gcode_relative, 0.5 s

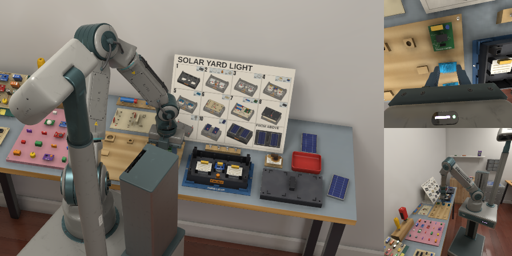R 35 -396 30, 0 0 -100, -97 -25 0, 41. Base. Camera -643 791 1453, 32 -65 -69, -88 -47 3

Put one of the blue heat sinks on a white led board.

G91 G1 X-0.1 Y0.1 Z-13.2
